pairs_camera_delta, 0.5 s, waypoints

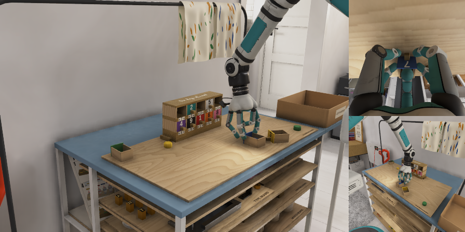R 272 66 1303, 17 98 10, 96 -14 -24, 42, tips 0 -35 147, 33 -11 146, 19 24 148, 13 -17 93, -29 -10 148. Base. Camera 487, 1 -96 -30

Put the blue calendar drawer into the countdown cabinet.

position x=-9 y=-50 z=-20 rotation rx=-0.4 ry=-11.1 rz=-3.3 grip=-15 index index_x=+0 index_y=+0 index_z=+0 middle middle_x=-11 middle_y=-11 middle_z=-6 ring ring_x=-1 ring_y=+0 ring_z=+0 little little_x=+14 little_y=+8 little_z=-7 | base forward=+0 left=+0 turn_left=+0.0
